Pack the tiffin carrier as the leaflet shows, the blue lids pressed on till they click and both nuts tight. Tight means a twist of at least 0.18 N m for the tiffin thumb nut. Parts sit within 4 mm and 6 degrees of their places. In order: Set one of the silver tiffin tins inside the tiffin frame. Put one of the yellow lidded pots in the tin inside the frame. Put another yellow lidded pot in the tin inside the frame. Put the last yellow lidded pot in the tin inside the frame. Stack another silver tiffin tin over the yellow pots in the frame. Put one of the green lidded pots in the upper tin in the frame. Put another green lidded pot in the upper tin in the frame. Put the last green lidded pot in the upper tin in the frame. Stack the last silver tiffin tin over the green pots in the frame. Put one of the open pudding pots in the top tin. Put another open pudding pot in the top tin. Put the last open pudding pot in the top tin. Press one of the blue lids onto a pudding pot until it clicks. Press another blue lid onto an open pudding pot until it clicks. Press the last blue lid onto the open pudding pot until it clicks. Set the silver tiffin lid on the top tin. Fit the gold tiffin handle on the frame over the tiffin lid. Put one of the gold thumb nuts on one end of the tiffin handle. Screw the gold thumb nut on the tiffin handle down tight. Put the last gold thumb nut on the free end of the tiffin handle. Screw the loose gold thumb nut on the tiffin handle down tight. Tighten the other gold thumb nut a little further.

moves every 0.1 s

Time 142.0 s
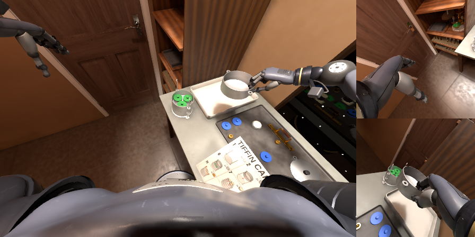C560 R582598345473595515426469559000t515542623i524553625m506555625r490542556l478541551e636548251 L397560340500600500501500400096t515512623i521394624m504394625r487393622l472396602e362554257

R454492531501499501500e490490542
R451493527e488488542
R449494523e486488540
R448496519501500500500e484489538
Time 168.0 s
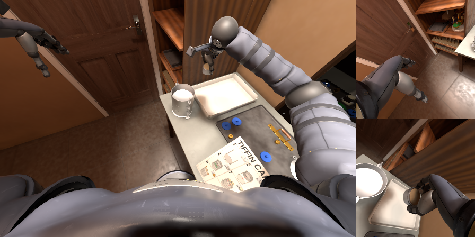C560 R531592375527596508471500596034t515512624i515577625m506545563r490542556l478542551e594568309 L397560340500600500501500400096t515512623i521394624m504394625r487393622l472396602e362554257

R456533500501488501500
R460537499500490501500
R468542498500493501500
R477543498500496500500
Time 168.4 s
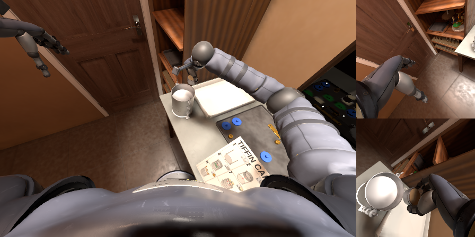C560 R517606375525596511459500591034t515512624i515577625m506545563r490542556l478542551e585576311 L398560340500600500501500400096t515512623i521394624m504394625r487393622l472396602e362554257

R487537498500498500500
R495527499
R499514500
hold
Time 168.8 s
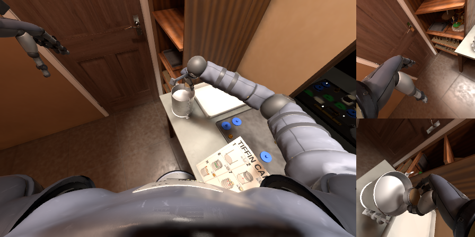C560 R513618374525596511458501591034t515512624i515577625m506545563r490542556l478542551e582582309 L398560340500600500501500400096t515512623i521394624m504394625r487393622l472396602e362554257

R500500499
hold
hold
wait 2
R500508500
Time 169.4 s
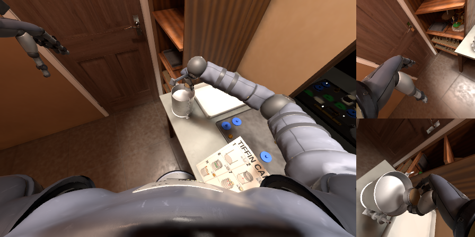C560 R513619374525596511458500591034t515512624i515577625m506545563r490542556l478542551e582582309 L398560340500600500501500400096t515512623i521394624m504394625r487393622l472396602e362554257

R499517500
R499523500
R500523500
R500522499
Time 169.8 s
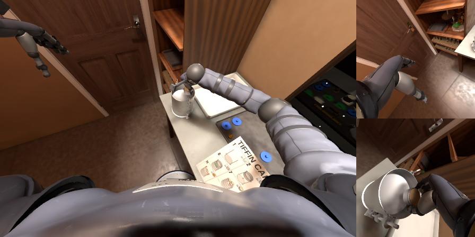C560 R513627374525596511458501591034t515512624i515577625m506545563r490542556l478542551e582586307 L398560340500600500501500400096t515512623i521394624m504394625r487393622l472396602e362554257

R500519499
R500515500
R500510500
hold
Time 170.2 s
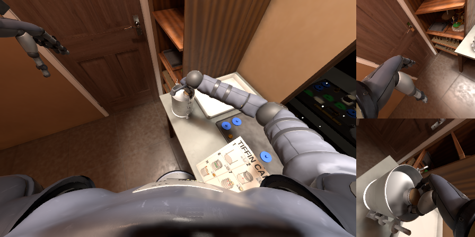C560 R513633374525596511458500591034t515512624i515577625m506545563r490542556l478542551e581589306 L397560340500600500501500400096t515512623i521394624m504394625r487393622l472396602e362554257

hold
hold
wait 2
Rt500507499i500494499
Rt499500500i500499500
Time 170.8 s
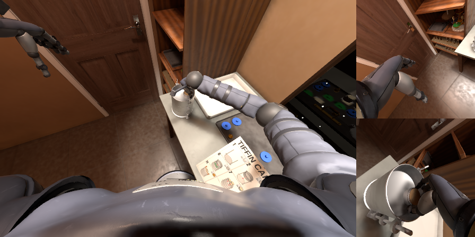C560 R513634374525596511458500591035t515512624i515577625m506545563r490542556l478542551e581589306 L398560340500600500501500400096t515512623i521394624m504394625r487393622l472396602e362554257

Rt500498500i500501500
Rt500497500i500503500
Rt500497500i500504500
Rt500497500
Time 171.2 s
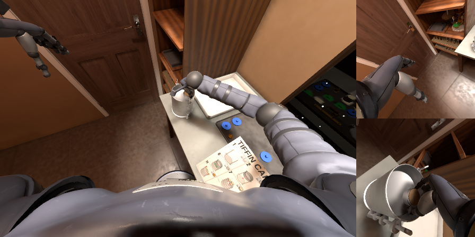C560 R513634374525596511458500591040t515508624i515581625m506545563r490542556l478542551e581589306 L398560340500600500501500400096t515512623i521394624m504394625r487393622l472396602e362554257

R500499500t500497500i500505500m500499503r500499502l500499501
R500494500t500494500i500509500m500500506l501497503
R500488500t500496500m500498507r500499506l501498505
R500480500m500500506
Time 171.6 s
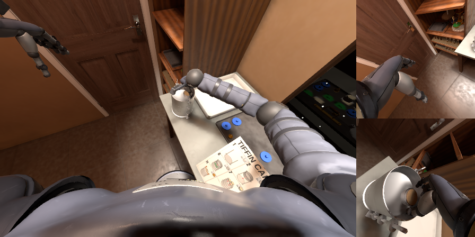C560 R513631374525596511458500591048t515503624i515589626m506543569r490540560l479539555e581588306 L398560340500600500501500400096t515512623i521394624m504394625r487393622l472396602e362554257

R501472499m500500505
R505463497500499500500m500501504r500500502l500500502e509482506
R511460494500499501500r500500502
R524463486499497502500l500500502
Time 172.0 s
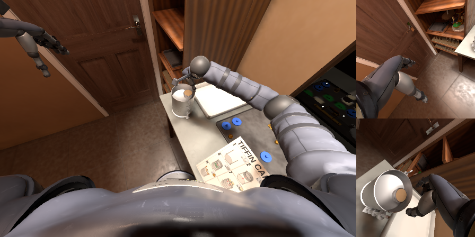C560 R516615372524596512456500590049t514503624i515590625m506544574r490541564l478539557e585582308 L398560340500600500501500400096t515512623i521394624m504394625r487393622l472396602e362554257

R537471478498495503500r500500502
R544480472497494504500r500500502l501500502
R545488468497493505500
R545494466496492506500
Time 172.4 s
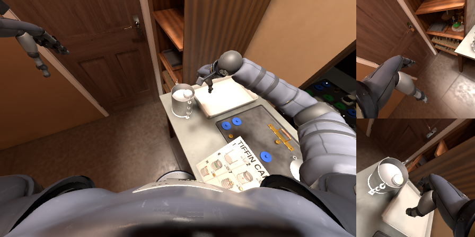C560 R534607360517598511448499585049t514503624i515590625m506544574r490541566l479539559e604578298 L397560340500600500501500400096t515512623i521394624m504394625r487393622l472396602e362554257

R544498464495491506500
R542501463495491506500
R541504462495491506500e543478447
R540507461495491506500
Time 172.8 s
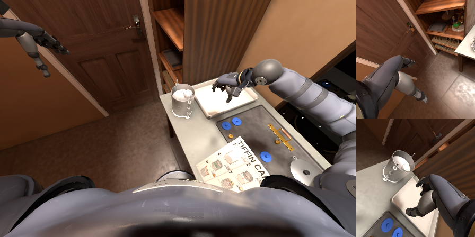C560 R551608344507600506437500578049t514503624i515590625m506544574r490541566l479539560e624572277 L397560340500600500501500400096t515512623i521394624m504394625r487393622l472396602e362554257

R539508460495491506500
R537510459495492505500
R536512459495492505500
R534514459495492504500
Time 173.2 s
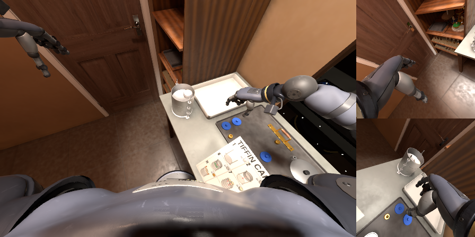C560 R567613327500600500428500569049t514503624i515590625m506544574r490541566l479539560e635558254 L397560340500600500501500400096t515512623i521394624m504394625r487393622l472396602e362554257

R533516459496493504500
R532519458496494504500
R532520459496494503500
R530522460496494503500
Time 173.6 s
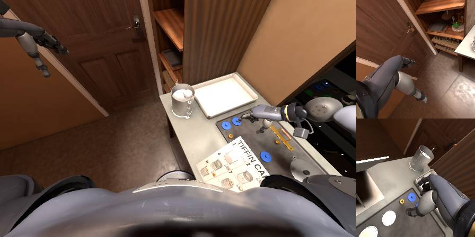C559 R580621309495600494422500562049t514503624i515590625m506544574r490541566l479539560e637541237 L397560340500600500501500400096t515512623i521394624m504394625r487393622l472396602e362554257

R528524460496495503500
R527527460497495502500
R526530462497495502500
R523534464497496501500
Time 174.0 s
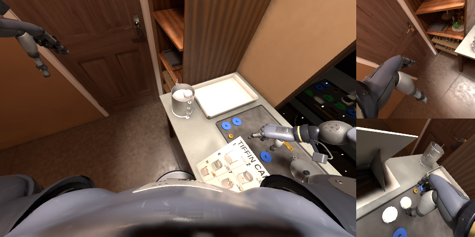C559 R591633292492599489418500557049t514503624i515590625m506544574r490541566l479539560e636534230 L398560340500600500501500400096t515512623i521394624m504394625r487393622l472396602e362554257

R521538467498497501500
R517541472
R513542480499498500500
R507535488
